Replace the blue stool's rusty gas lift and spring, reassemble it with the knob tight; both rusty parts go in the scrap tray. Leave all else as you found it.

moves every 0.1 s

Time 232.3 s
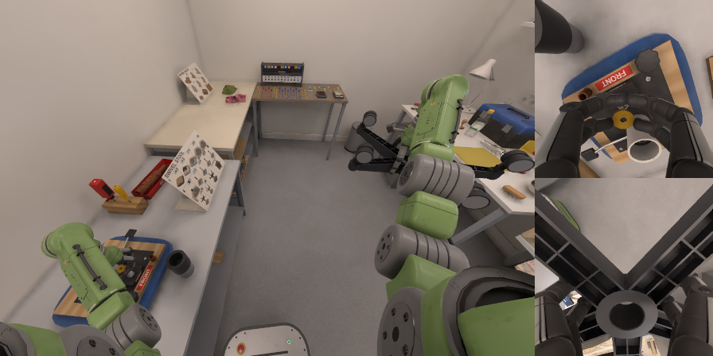C546 R621610377500600500543500590118t517436645i518570644m482545646r482460646e584568311 L368675299500600499443499418000t518510630i518497630m482479630r482521630e426621250

L499503499
L498500498501500500500
hold
hold
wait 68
L499505499
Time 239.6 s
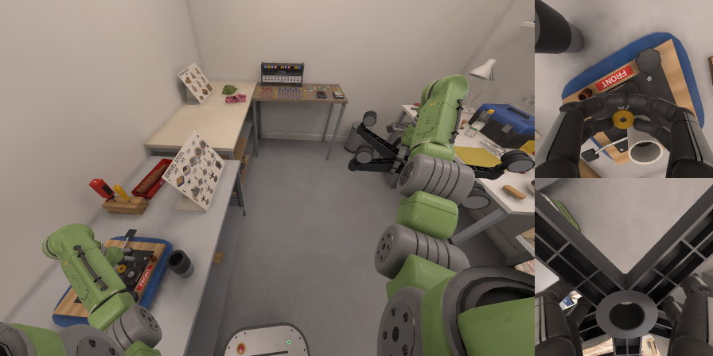C546 R621610377500600500543500590118t517436645i518570644m482545646r482460646e584568311 L368675299500600500443500418000t518510630i518497630m482479630r482521630e426622250

L499510499
L499510499
L499506499
L499505498
L499505498
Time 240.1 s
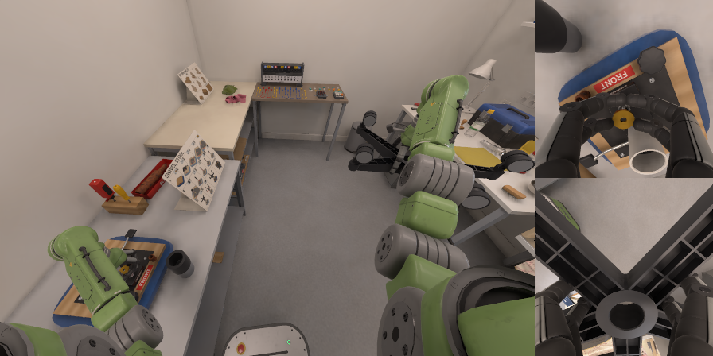C546 R621610377500600500543500590118t517436645i518570644m482545646r482460646e584568311 L368679300500600500443500418000t518510630i518497630m482479630r482521630e427624250

hold
hold
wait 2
L498500498
L497500497
hold
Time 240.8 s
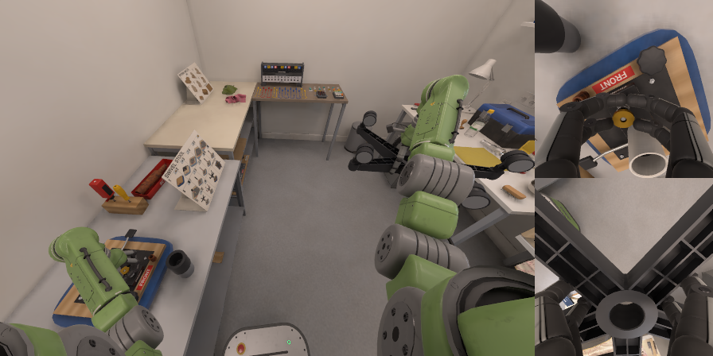C546 R621610377500600500543500590118t517436645i518570644m482545646r482460646e584568311 L368680299500600500443500418000t518510630i518497630m482479630r482520630e426624250

hold
hold
hold
L499500498
hold
hold
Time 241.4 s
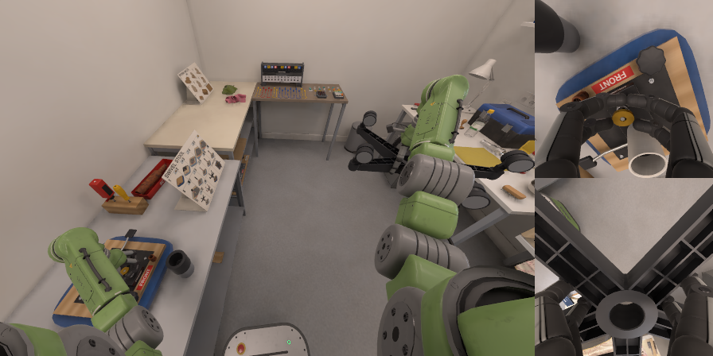C546 R621610377500600500543500590118t517436645i518570644m482545646r482460646e584568311 L367680299500600500443500418000t518510630i518497630m482478630r482520630e426624250

hold
hold
hold
hold
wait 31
L500501499
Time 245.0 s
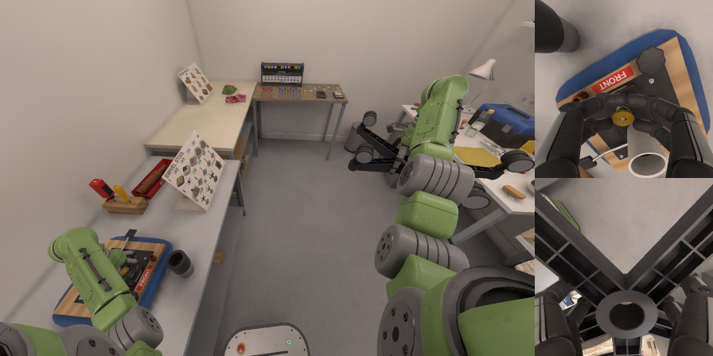C546 R621610377500600500543500590118t517436645i518570644m482545646r482460646e584568311 L367680299500600500443500418000t518510630i518497630m482479630r482520630e426624250

L500503499
L499504498
hold
L499501498
hold
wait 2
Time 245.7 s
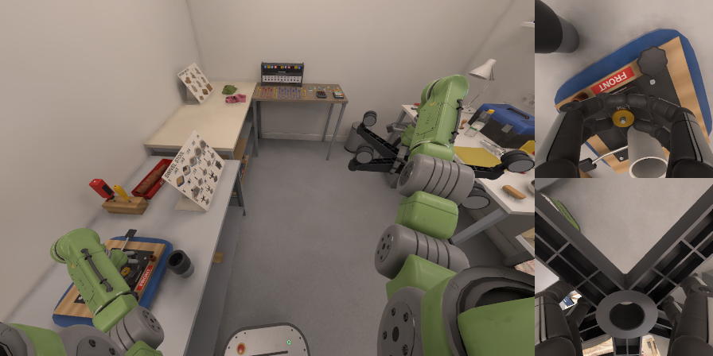C546 R621610377500600500543500590118t517436645i518570644m482545646r482460646e584568311 L368681299500600500443500418000t518510630i518497630m482479630r482520630e427624250

hold
hold
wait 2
Ri499419489m499428458
hold
hold
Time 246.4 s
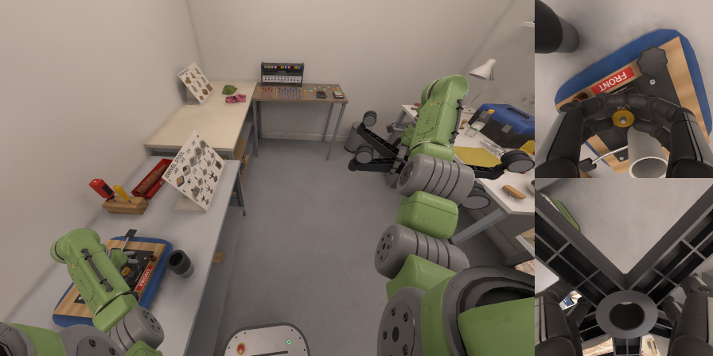C546 R621610377500600500543500590118t517436645i518570644m482545646r482460646e584568311 L368681299500600500443500418000t518510630i518497630m482479630r482520630e427624250

hold
hold
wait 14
L499502499
L499504499
L499505498
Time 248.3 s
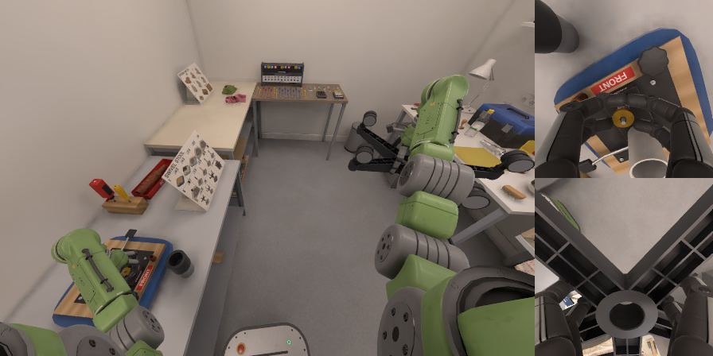C546 R621610377500600500543500590118t517436645i518570644m482545646r482460646e584568311 L368682299500600500443500418000t518510630i518497630m482479630r482520630e427625250

L499505498
hold
hold
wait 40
Lt500502500i500497500m500501500r500500499
Lt500511502i500486501m500497500r500504500
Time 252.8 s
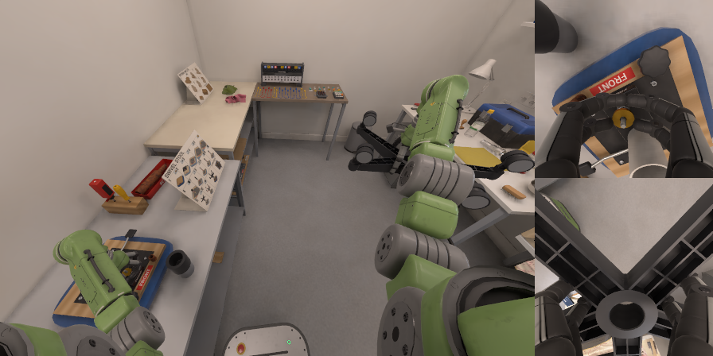C546 R621610377500600500543500590118t517436645i518570644m482545646r482460646e584568311 L368683299500600500443500418000t518510630i518496630m482479630r482521630e427625250

Lt500517502i500477501m500493501r500508501
Lt500516500i500478500r500508501
Lm500495500
hold
Li500498500
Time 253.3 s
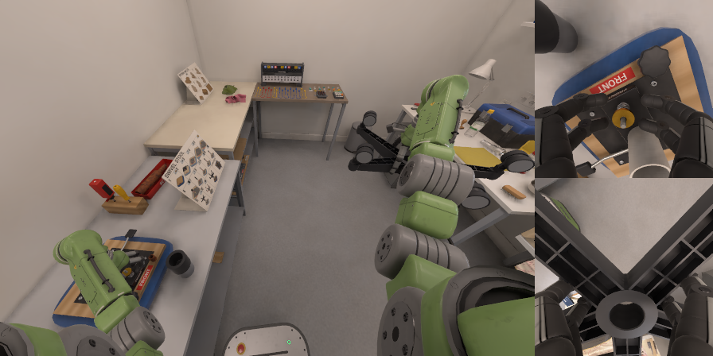C546 R621610377500600500543500590118t517436645i518570644m482545646r482460646e584568311 L368683299500600500443500418040t518528631i518472631m482472631r482529630e427625250

hold
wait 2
L498495498
L498487498
L499481499
L500480499
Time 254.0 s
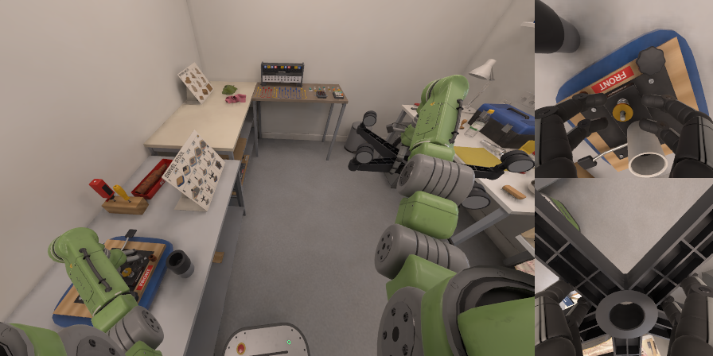C546 R621610377500600500543500590118t517436645i518570644m482545646r482460646e584568311 L368678299500600500443500418042t518529631i518471631m482471630r482529630e427623250

L499486499
hold
hold
hold
Lt500501501i500499501m500499501r500501501
Ri499419489m499428458r499567460 Lt500508508i500491508m500491508r500509508
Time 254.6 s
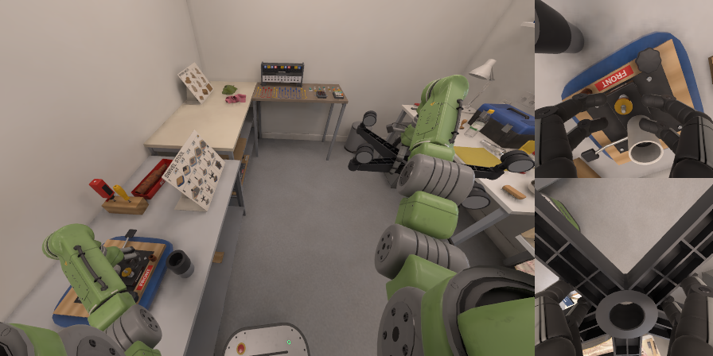C546 R621610377500600500543500590118t517436645i518570644m482545646r482460646e584568311 L368675299500600500443500418042t518529631i518471631m482471630r482529631e426622250

Ri499420489m499428458r499567460 Lt500522515i500476516m500476516r500524516
Ri499420489m499428458r499567460 Lt500532515i500464515m500464515r500536515
Ri499420489m499428458r499567460 Lt500532508i500470508m500470508r500530508
Ri499420489m499428458r499567460 Lt500522501i500479501m500479501r500521501
Ri499420489m499428458r499567460 Li500491499r500509499
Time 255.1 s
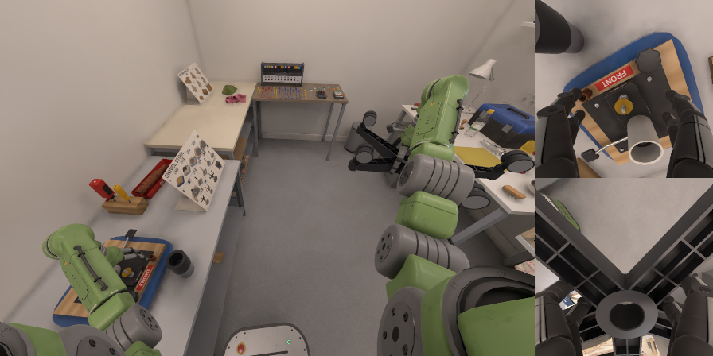C546 R621610377500600500543500590118t517436645i518570644m482545646r482460646e584568311 L368675299500600500443500418118t519567648i518432648m482433648r482568648e426622250

Ri499420489m499428458r499567460 Lt500504499i500496499
Ri499420489m499428458r499567460 Lt500502499
Ri499420489m499428458r499567460 L498499497500497500500t500493500i500504500m500504500r500496500
Ri499420489m499428458r499567460 L497499493500488500500t500487500i500510500m500510500r500490500
Ri499420489m499428458r499567460 L497499489501477500500i500511500m500511500r500489500
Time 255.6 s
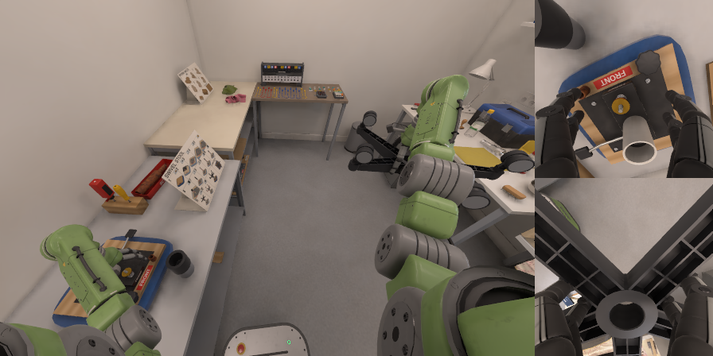C546 R621610377500600500543500590118t517436645i518570644m482545646r482460646e584568311 L367675298500600500453500412114t519564647i518434647m482433647r482566647e426622250

Ri499420489m499428458r499567460 L498498484501466500500t500492499i500510499m500510499r500490499
Ri499420489m499428458r499567460 L501498479500457500500t500495499i500510499m500510499r500490499
Ri499420489m499428458r499567460 L505499476500451500500t500496500i500510500m500511500r500489500e512497488
Ri499420489m499428458r499567460e498498502 L509500476500451500500t500495500i500512500m500512500r500488500e515498487
Ri499420489m499428458r499567460 L512502476500453499500t500494500i500512500m500512500r500488500
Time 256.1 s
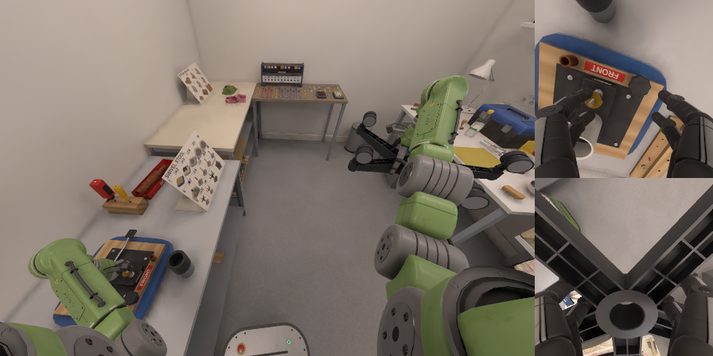C546 R621610377500600500543500590118t517436645i518570644m482545646r482460646e584569311 L370675288499600500531500405088t518555647i518450647m482450647r482549647e432621244

Ri499420489m499428458r499567460 L512504479500460499500t500492500i500511500m500512500r500488500e516502488
Ri499420489m499428458r499567460 L509507484500471500500t500492500i500512500m500512500r500488500e512506491
Ri499420489m499428458r499567460 L506507490500482500500t500492500i500512500m500512500r500488500e508505495
Ri499420489m499428458r499567460 Lt500492500i500512500m500512500r500488500
Ri499420489m499428458r499567460 L500502498500498499500t500491500i500510500m500506500r500495500
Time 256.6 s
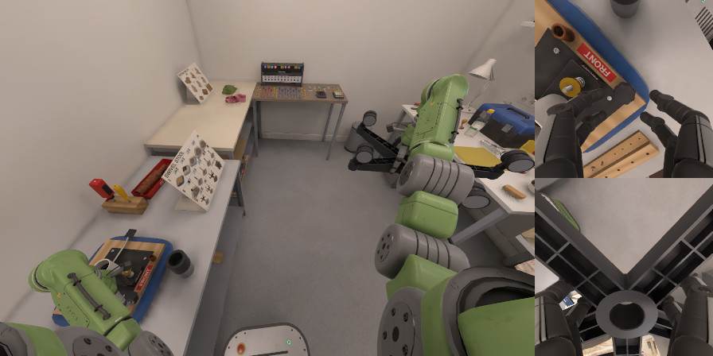C546 R621609377500600500543500590117t517436645i518570644m482545646r482460646e584568311 L374676282499600500565500424058t518542646i518468647m482468647r482532647e438621239

Ri499420489m499428458r499567460 Lt500489500i500505500m500505500r500495500
Ri499420489m499428458r499567460 Lt500488500i500504500m500504500r500496500
Ri499420489m499428458r499567460 Lt500499500i500503499r500497499
Ri499420489m499428458r499567460 Lt500497499i500509498m500510498r500490498
Ri499420489m499428458r499567460 L499504498t500496500i500501500m500501500r500499500
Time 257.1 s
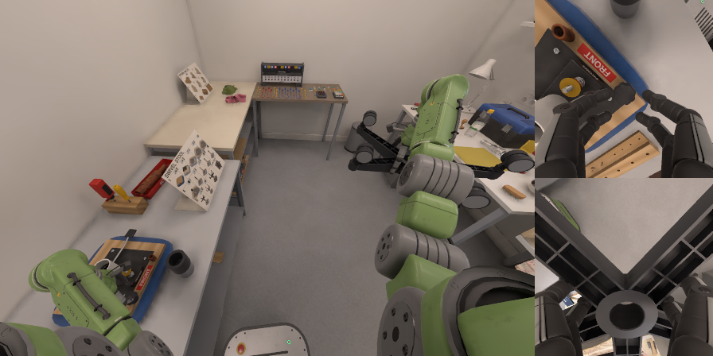C546 R621609377500600500543500590117t517436645i518570644m482545646r482460646e584568311 L374676282500600500565500424039t518532646i518476646m482476646r482524646e438621239

Ri499420489m499428458r499567460 L499511498t500496500i500502500m500503500r500498500
Ri499420489m499428458r499567460 L499518498t500500501i500496501m500497501r500503501
Ri499420489m499428458r499567460 L499521498t500498500
Ri499420489m499428458r499567460 L500521498
Ri499420489m499428458r499567460 L500517498i500499500
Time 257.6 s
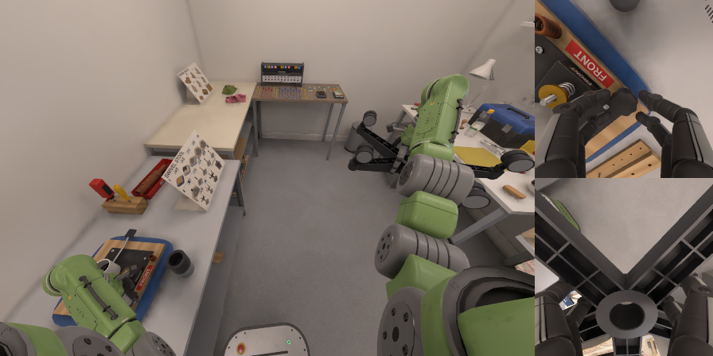C546 R621609377500600500543500590117t517436645i518570644m482545646r482460646e584568311 L375686282500600500565500424038t518527646i518473647m482474647r482526647e438624239

Ri499420489m499428458r499567460 L499511498m500499500r500501500
Ri499420489m499428458r499567460
Ri499420489m499428458r499567460 L499501499
Ri499420489m499428458r499567460 L499500499
Ri499420489m499428458r499567460
Ri499420489m499428458r499567460 Lt500496500i500504500m500505500r500495500
Ri499420489m499428458r499567460 Li500505500
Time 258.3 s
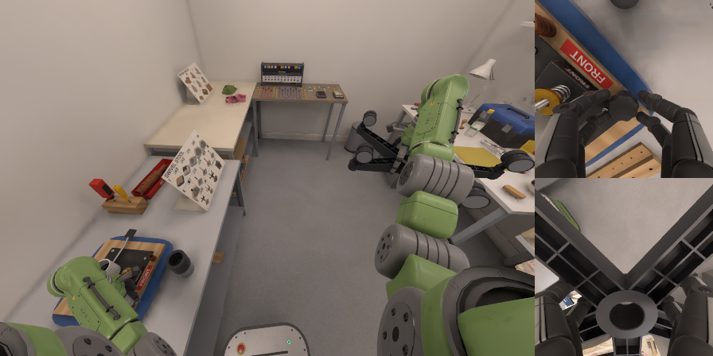C546 R621609377500600500543500590117t517436645i518570644m482545646r482460646e584568311 L375688282500600500565500424036t518526646i518474647m482474647r482526647e438625239

Ri499420489m499428458r499567460 Lt500496500i500505500m500506500r500495500
Ri499420489m499428458r499567460 Lt500496500i500505500m500506500r500495500
Ri499420489m499428458r499567460 Lt500496500i500505500m500506500r500495500
Ri499420489m499428458r499567460 Lt500498500i500501500m500501500r500499500
Ri499420489m499428458r499567460 Lt500495498i500508497m500508497r500492497
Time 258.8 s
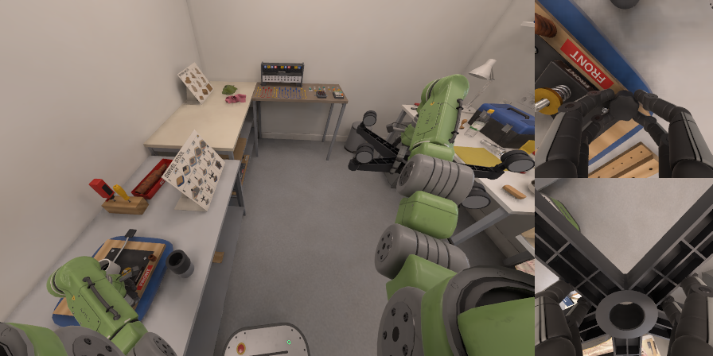C546 R621609377500600500543500590117t517436645i518570644m482545646r482460646e584568311 L375688282500600500565500424027t519521647i518479647m482480647r482521647e438625239

Ri499420489m499428458r499567460 Lt500489496i500517494m500517493r500483494
Ri499420489m499428458r499567460 Lt500484494i500524490m500524489r500476490
Ri499420489m499428458r499567460 Lm500523490
Ri499420489m499428458r499567460 L499498498i500521491m500521491
Ri499420489m499428458r499567460 L499493498
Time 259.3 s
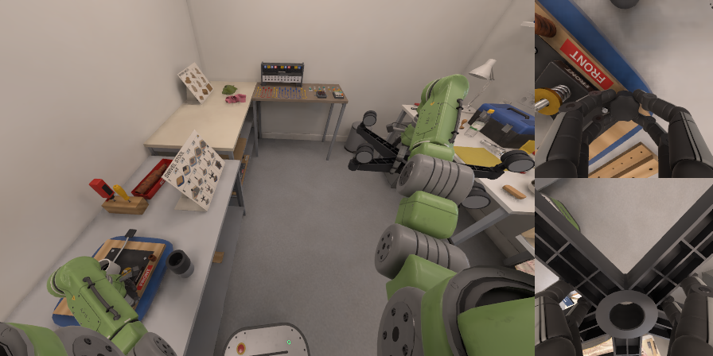C546 R621609377500600500543500590117t517436645i518570644m482545646r482460646e584568311 L375687282500600500565500424022t519520646i518481646m482482646r482519646e438625239

Ri499420489m499428458r499567460 L498487500500499500500
Ri499420489m499428458r499567460 L496481503500495500500
Ri499420489m499428458r499567460 L493476509500488500500
Ri499420489m499428458r499567460 L488470517500478500500
Ri499420489m499428458r499567460 L485465524500470500500e478484519
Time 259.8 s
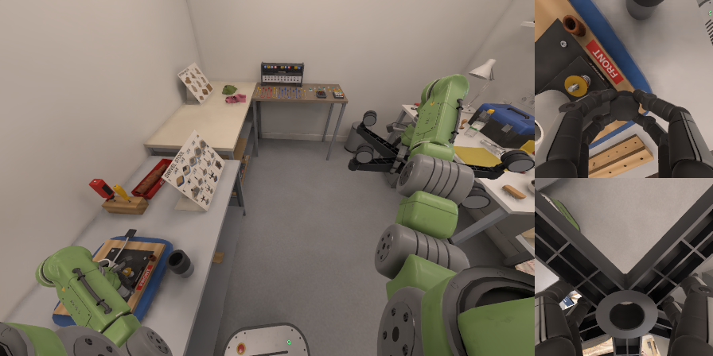C546 R621609377500600500543500590117t517436645i518570644m482545646r482460646e584568311 L372677286499600499577500436022t519520646i518481646m482482646r482519646e435620242

Ri499420489m499428458r499567460 L483462528500467500500e475485522
Ri499420489m499428458r499567460 L484463527501468500500e476485523
Ri499420489m499428458r499567460 L486467523501472500500
Ri499420489m499428458r499567460 L489475517500477500500e484486516
Ri499420489m499428458r499567460 L493485511500484500500e489493512
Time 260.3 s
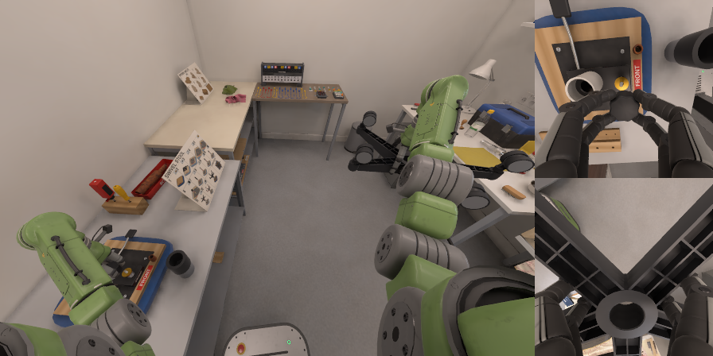C546 R621610377500600500543500590117t517436645i518570644m482545646r482460646e584568311 L365660300499600499599501484022t519520646i518481646m482482646r482519646e424612252

Ri499420489m499428458r499567460 L496494505501491500500e494498507
Ri499420489m499428458r499567460 L497499501e497499503
Ri499420489m499428458r499567460 Le498500502
Ri499420489m499428458r499567460
Ri499420489m499428458r499567460
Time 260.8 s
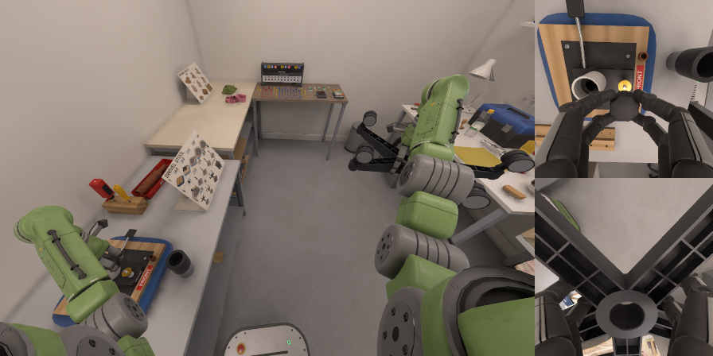C546 R621610377500600500543500590117t517436645i518570644m482545646r482460646e584568311 L364658302499600499600501492022t519520646i518481646m482482646r482519646e422611253

Ri499420489m499428458r499567460 L499504498
Ri499420489m499428458r499567460 L499513497
Ri499420489m499428458r499567460 L499521496
Ri499420489m499428458r499567460 L499525497
Ri499420489m499428458r499567460 L499525498
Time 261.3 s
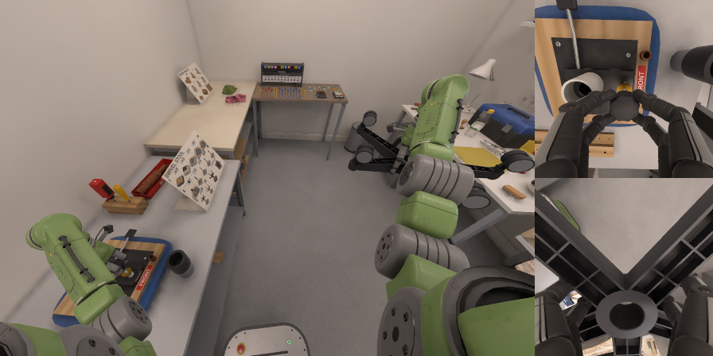C546 R621610377500600500543500590117t517436645i518570644m482545646r482460646e584568311 L364667301499600499600501492022t519520646i518481646m482482646r482519646e423615252

Ri499420489m499428458r499567460 L499519498500500500500
Ri499420489m499428458r499567460 L499512498
Ri499420489m499428458r499567460 L499509498t499485494i501521491m501520492r501478491
Ri499420489m499428458r499567460 L499508498
Ri499420489m499428458r499567460 L499508498
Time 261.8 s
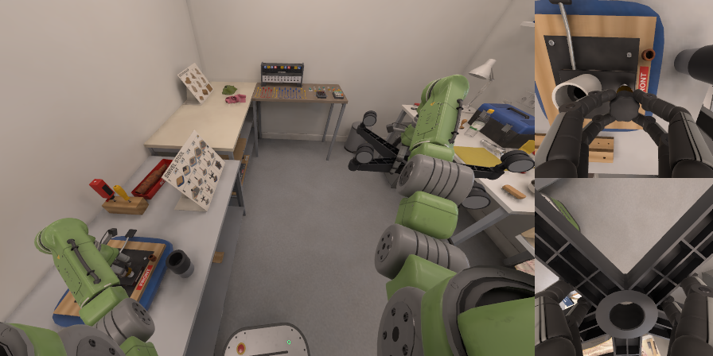C546 R621610377500600500543500590117t517436645i518570644m482545646r482460646e583568311 L364671302499600500600501492022t519519646i518481646m482482646r482519646e423617253

Ri499420489m499428458r499567460
Ri499420489m499428458r499567460
Ri499420489m499428458r499567460
Ri499420489m499428458r499567460 L499506498
Ri499420489m499428458r499567460 L499501498
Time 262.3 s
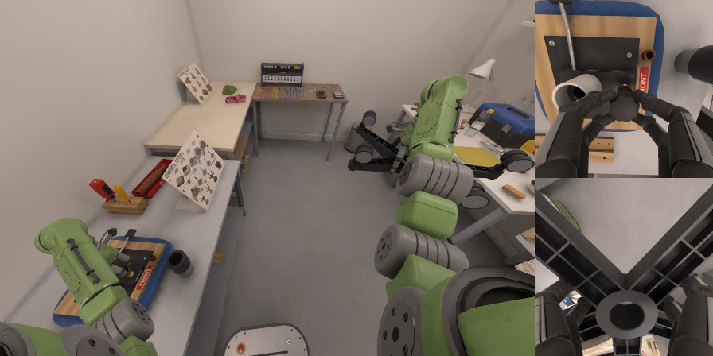C546 R620610377500600500543500590117t517436645i518570644m482545646r482460646e583568311 L364671302499600500600501492022t519519646i518481646m482482646r482519646e423617253

Ri499420489m499428458r499567460 L499498498
Ri499420489m499428458r499567460
Ri499420489m499428458r499567460 L499500499
Ri499420489m499428458r499567460 L499500499
Ri499420489m499428458r499567460 L498500498
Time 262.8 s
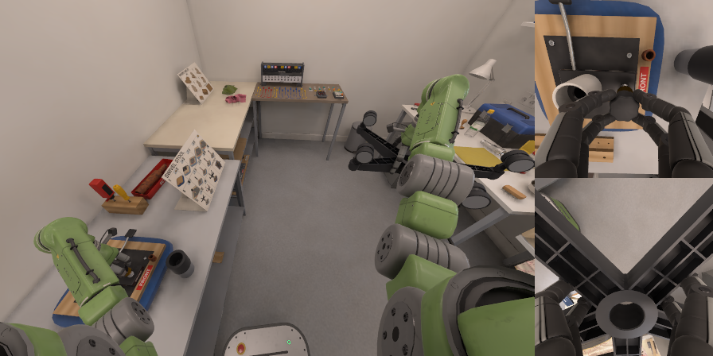C546 R621609377500600500543500590117t517436645i518570644m482545646r482460646e584568311 L364671301499600499600501492022t519519646i518481646m482482646r482519646e423617252

Ri499420489m499428458r499567460
Ri499420489m499428458r499567460
Ri499420489m499428458r499567460 L499500498i501521492m501520492r501479491
Ri499420489m499428458r499567460 L500500497i501521492m501520492r501479491
Ri499420489m499428458r499567460 Li501521491m501520492r501479491
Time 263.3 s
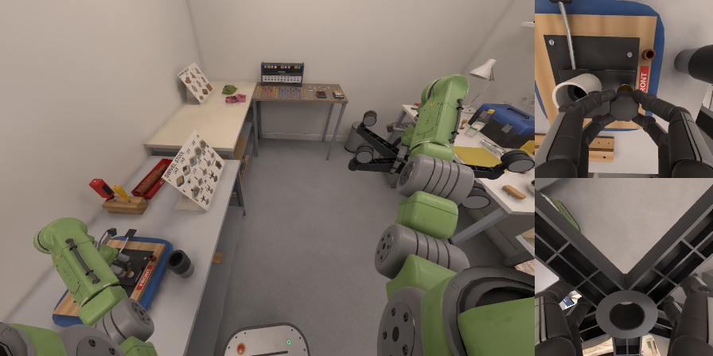C546 R621609377500600500543500590117t517436645i518570644m482545646r482460646e584568311 L364671301499600499600501492022t519519646i518481646m482482646r482519646e423617252

Ri499420489m499428458r499567460 L500500498i501521491m501520492r501479491
Ri499420489m499428458r499567460 Li501521491m501520492r501479491
Ri499420489m499428458r499567460 L500501499i501521491m501520492r501479491
Ri499420489m499428458r499567460 L499501500i501521491m501520492r501479491
Ri499420489m499428458r499567460 Li501521491m501520492r501479491
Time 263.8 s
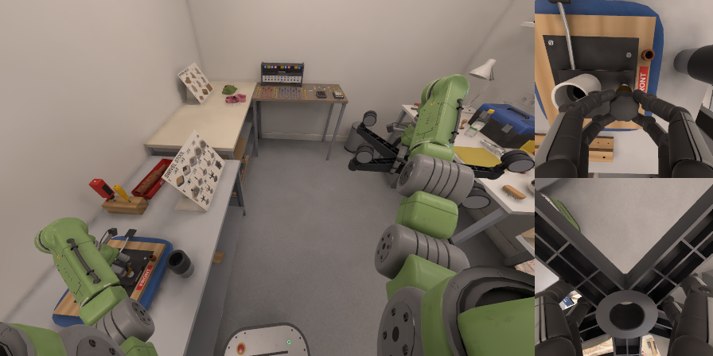C546 R621610377500600500543500590117t517436645i518570644m482545646r482460646e584568311 L364671301499600499600501492022t519519646i518481646m482482646r482519646e424617252

Ri498420489m499428458r499567460 Li501521491m501520492r501479491
Ri498420489m499428458r499567460 L498500499i501521491m501520492r501479491
Ri498420489m499428458r499567460 Li502521491m502520492r502479491
Ri498420489m499428458r499567460 Li502521491m502520492r502479491
Ri498420489m499428458r499567460 L498500498i502521491m502520492r502479491
Ri498420489m499428458r499567460 Li502521491m502520492r502479491
Ri498420489m499428458r499567460 Li502521491m502520492r502479491
Ri498420489m499428458r499567460 L499500497i502521491m502520492r502479491
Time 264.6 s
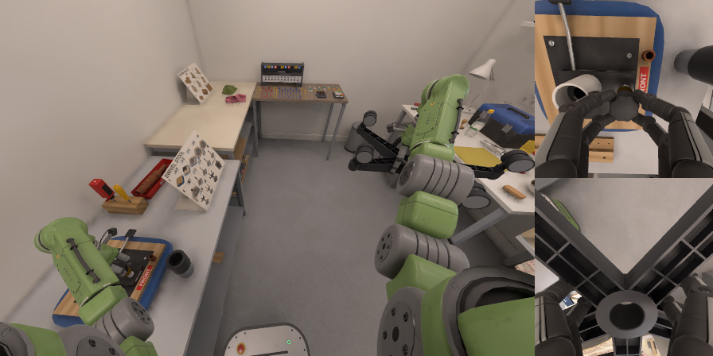C546 R621610377500600500543500590117t517436645i518570644m482545646r482460646e584568311 L364671301499600499600501492022t519519646i518481646m482482646r482519646e423617252

Ri498420489m499428458r499567460 L499502498i502521491m502520492r502479491
Ri498420489m499428458r499567460 Li502521491m502520492r502479491
Ri498420489m499428458r499567460 L499502498i502521491m502520492r502479491
Ri498420489m499428458r499567460 Li502521491m502520492r502479491
Ri498420490m499428458r499567461 Li502521491m502520492r502479491
Ri498420490m499428458r499567461 Lt499485494i502521491m502520492r502479491
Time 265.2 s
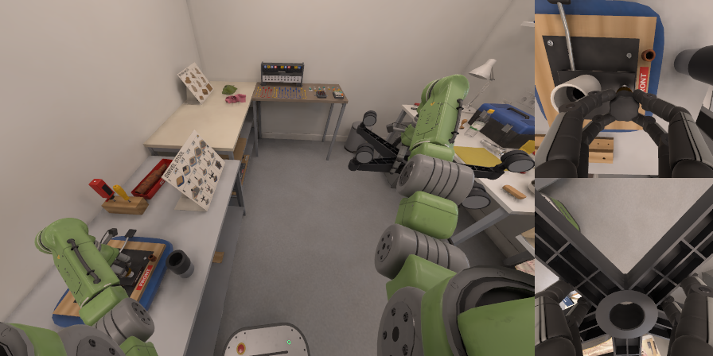C546 R621610377500600500543500590118t517436645i518570644m482545646r482460646e584568311 L364671301499600499600501492022t519519646i518481646m482482646r482519646e423617252

Ri498420489m499428458r499567460 L498501498i502521491m502520492r502479491
Ri498420489m499428458r499567460 L499503498i502521491m502520492r502479491
Ri498420490m499428458r499567461 L499505498i502521491m502520492r502479491
Ri498420490m499428458r499567461 Li502521491m502520492r502479491
Ri498420490m499428458r499567461 Li502522492m502520493r502479492
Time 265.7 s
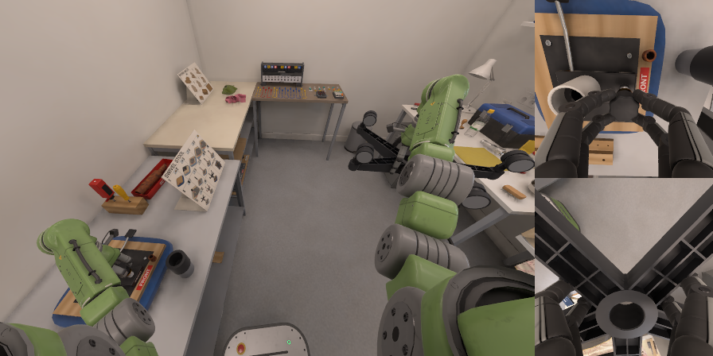C546 R621610376500600500543500590118t517436645i518570644m482545646r482460646e584568311 L364673301499600499600501492022t519519646i518481646m482482646r482518646e423618252

Ri498420489m499428458r499567460 Li502522491m502520492r502479492
Ri498420489m499428458r499567460 Li502522491m502520492r502480492
Ri498420490m499428458r499567461 L498501497500508500500i502522491m502520492r502480492
Ri498420490m499428458r499567461 L498501497500529500500i502522491m502520492r502480492
Ri498420490m499428458r499567461 L499500497500548499500i502522491m502520492r502480492
Ri498420490m499428458r499567461 L499501497500555499500i502522491m502520492r502480492
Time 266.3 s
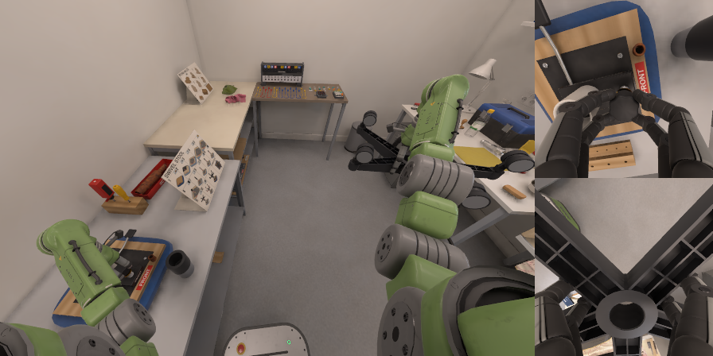C546 R621610376500600500543500590118t517436645i518570644m482545646r482460646e584568311 L364673301499600500590500456022t519519646i518480646m482482646r482518646e423619252

Ri498420490m499428458r499567461 L499501497500557500500i502522491m502520492r502480492
Ri498420490m499428458r499567461 L499500497500557500500i502522491m502520492r502480492
Ri498420490m499428458r499567461 L499501497499557500500i502522491m502520492r502480492
Ri498420490m499428458r499567461 L499501497500557500500i502522491m502521492r502480492
Ri498420490m499428458r499567461 L499501497500557499500i502522491m502521492r502480492
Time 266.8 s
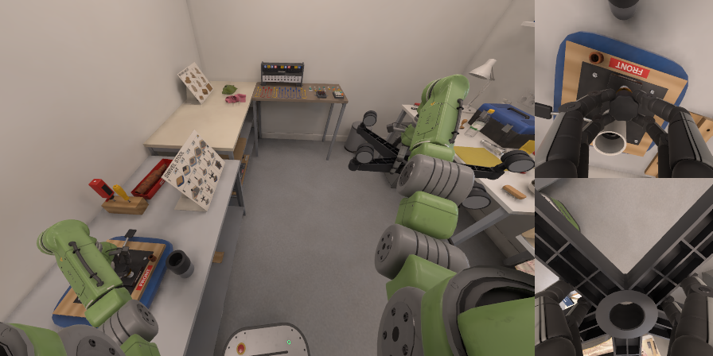C546 R621610376500600500543500590118t517436645i518570644m482545646r482460646e584568311 L364673301499600500510500400022t519519646i518480646m482482646r482518646e423623252

Ri498420490m499428458r499567461 L499501497499557499500i502522491m502521492r502480492
Ri498420490m499428458r499567461 L499501497499557500500i502522491m502521492r502480492
Ri498420490m499428458r499567461 L499501497500557500500i502522491m502521492r502480492
Ri498420490m499428458r499567461 L499501497500557499500i502523491m502521492r502480492
Ri498420490m499428458r499567461 L499501496500557499500i502523491m502521492r502480492
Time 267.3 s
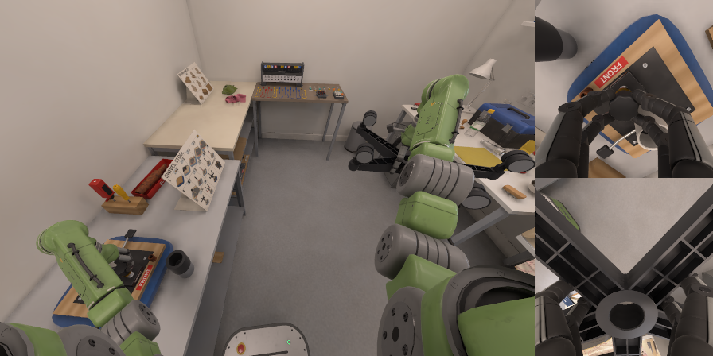C546 R621610376500600500543500590118t517436645i518570644m482545646r482460646e584568311 L364673301500600501427500432022t519519646i518480646m482482646r482518646e422626253

Ri498420490m499428458r499567461 L499501496500557500500i502523491m502521492r502480492
Ri498420490m499428458r499567461 L499501496499557500500i502522491m503521492r502480492
Ri498420490m499428458r499567461 L499501496499557500500i502523491m503521492r503480492
Ri498420490m499428458r499567461 L498501496500557500500i503522491m503521492r503480492
Ri498420490m499428458r499567461 L498500496500557500500i503522491m503521492r503480492
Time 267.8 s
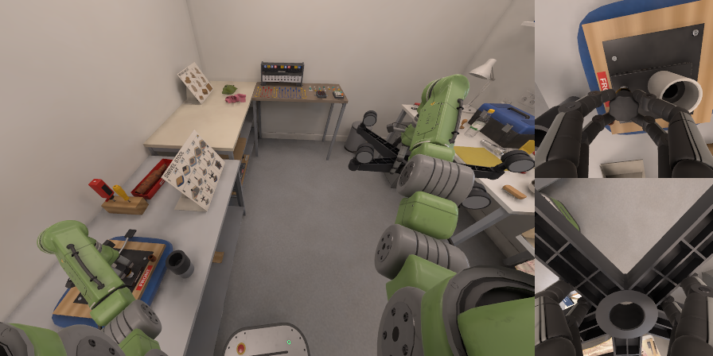C546 R621610376500600500543500590118t517436645i518570644m482545646r482460646e584568310 L364673301500600500407500537022t519519646i518480646m482482646r482518646e421630253

Ri498420490m499428458r499567461 L498500496500557500500i503522491m503521492r503480492
Ri498420490m499428458r499567461 L498501497499557500500i503522491m503521492r503480492
Ri498420490m499428458r499567461 L498501497499557500500i503522491m503521492r503480492
Ri498420490m499428458r499567461 L498501497500548500500i503522491m503521492r503480492
Ri498420490m499428458r499567461 L498501497500527499500i503522491m503521492r503480492
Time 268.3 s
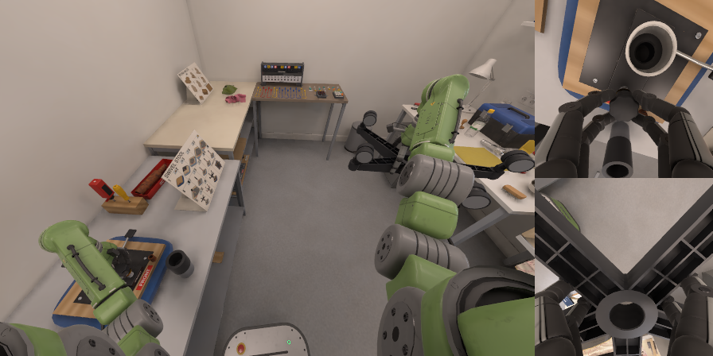C546 R621610376500600500543500590118t517436645i518570644m482545646r482460646e584568311 L364673301500600499478501598022t519519646i518481646m482482646r482518646e420633254

Ri498420490m499428458r499567461 L498500497500509500500i503522491m503520492r503480492
Ri498420490m499428458r499567461 L498500497500502500500i503522491m503520492r503480492
Ri498420490m499428458r499567461 Li503522491m503520492r503480492
Ri498420490m499428458r499567461 Li503522491m503520492r503480492
Ri498420490m499428458r499567461 Lt499491497i502514496m502513496r502487496
Ri498420490m499428458r499567461 L498501497t500498499i500502499m500502499r500498499
Ri498420490m499428458r499567461 Lt500501500i500499500m500499500r500501500
Ri498420490m499428458r499567461 Lt500501500i500499500m500499500r500501500
Ri498420490m499428458r499567461 Lt500501500i500498500m500498500r500501500
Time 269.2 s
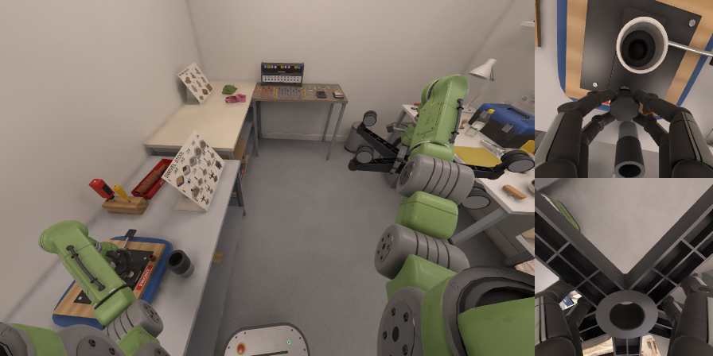C546 R621610376500600500543500590118t517436645i518570644m482545646r482460646e584568311 L364673301500600500486501599026t519521646i518479646m482480647r482521646e420633254

Ri498420490m499428458r499567461 Lt500502500i500497500m500497500r500502500
Ri498420490m499428458r499567461 Lt499505500i500494500m500492500r500505500
Ri498420490m499428458r499567461 Lt499506500m500492500r500506500
Ri498420490m499428458r499567461 L498500498m500495500r500506500
Ri498420490m499428458r499568461 Lt500501500m500499500r500503500
